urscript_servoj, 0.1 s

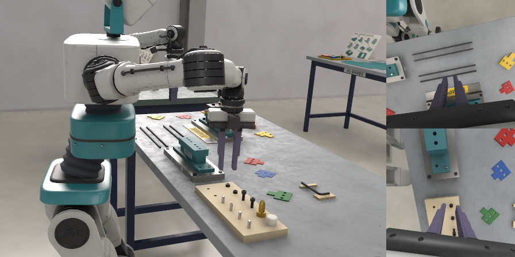R joints 110 47 -111 117 -81 78 -22, 399 -191 83, 0 1 -100, 100 -3 0, 28. L joints 111 91 -93 129 -79 104 -130, 301 379 152, 0 0 -100, -17 98 0, 17. Torso joints 366. Base. Camera 88 -1388 546, 16 95 -28, 99 -15 5
servoj([1.9144, 0.8196, -1.9394, 2.0434, -1.4098, 1.3622, -0.3786]) # right
rq_move(200) # right
servoj([1.9358, 1.5819, -1.6266, 2.2574, -1.3749, 1.8109, -2.2677]) # left
rq_move(222) # left
set_torso([0.366])
set_base([0.000, 0.000, 0.0000])

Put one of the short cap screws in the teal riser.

servoj([1.8528, 0.8273, -1.9733, 2.0369, -1.4871, 1.3188, -0.6122]) # right
servoj([1.9382, 1.5807, -1.6244, 2.2562, -1.3723, 1.8145, -2.2669]) # left
set_torso([0.365])
set_base([0.000, 0.000, -0.0003])
